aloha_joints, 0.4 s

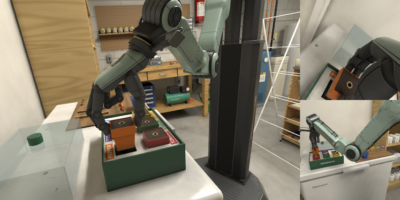R joints -12 30 93 -23 -93 33, 730 79 134, 0 0 -100, 89 -46 0, 51, tips 20 20 149, 31 90 150, 8 90 150, -14 50 70. Torso joints 678. Base. Camera 915 393 297, -63 -71 -30, -73 68 -8
[-0.218, 0.527, 1.619, -0.395, -1.619, 0.568, 0.44, 0.020, 0.020, 0.149, 0.031, 0.090, 0.150, 0.008, 0.090, 0.150, -0.014, 0.050, 0.070, 0.678, 0.000, 0.000, 0.000]

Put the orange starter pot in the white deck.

[-0.217, 0.502, 1.575, -0.394, -1.554, 0.594, 0.32, 0.020, 0.027, 0.148, 0.030, 0.087, 0.149, 0.009, 0.087, 0.149, -0.014, 0.050, 0.070, 0.678, 0.000, 0.000, 0.000]
